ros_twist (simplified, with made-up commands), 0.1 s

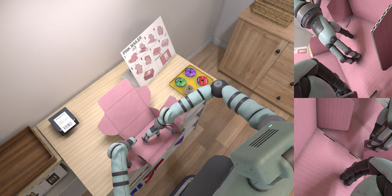R 481 4 14, 1 1 -100, 35 94 1, 64, tips 13 0 104, 18 76 105, 4 76 104. L 525 129 58, 25 2 -97, -9 100 0, 0, tips 10 -33 103, 17 -43 105, 4 -44 104. Base. Camera 178 330 1131, 39 -38 -84, -72 -69 -2

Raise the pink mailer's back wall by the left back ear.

right_twist: {linear: {x: 0.000, y: 0.000, z: 0.000}, angular: {x: 0.00, y: 0.00, z: 0.00}}
right_gripper: {position: 0.062}
right_thumb: {thumb_x: 0.000, thumb_y: -0.018, thumb_z: 0.003}
right_index: {index_x: 0.000, index_y: 0.000, index_z: 0.000}
right_middle: {middle_x: 0.000, middle_y: 0.000, middle_z: 0.000}
left_twist: {linear: {x: -0.053, y: 0.002, z: -0.067}, angular: {x: 0.06, y: -0.05, z: -0.17}}
left_gripper: {position: 0.000}
left_thumb: {thumb_x: 0.000, thumb_y: 0.000, thumb_z: 0.000}
left_index: {index_x: 0.000, index_y: 0.000, index_z: 0.000}
left_middle: {middle_x: 0.000, middle_y: 0.000, middle_z: 0.000}
cmd_vel: {linear: {x: 0.000, y: 0.000}, angular: {z: 0.00}}
